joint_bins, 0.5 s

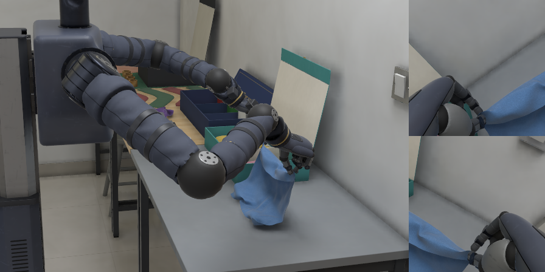R joints 51 49 -58 109 -138 58 -123, 583 -156 976, 10 29 -95, 99 8 13, 0, tips 16 40 123, 17 55 124, 7 44 65, -10 42 58, -22 41 53. L joints 76 39 -89 109 36 -65 79, 582 85 976, 12 -13 -98, -99 8 -14, 0, tips 16 -40 123, 16 -55 124, 7 -45 65, -10 -42 58, -21 -41 53. Torso joints 741. Base. Camera -38 -1567 1556, 25 92 -31, 97 -25 2

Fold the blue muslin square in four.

129 113 122 93 131 111 111 0 128 128 128 128 128 128 128 128 128 128 128 128 128 128 128 122 116 124 93 129 150 117 0 128 128 128 128 128 128 128 128 128 128 128 128 128 128 128 129 128 128 128
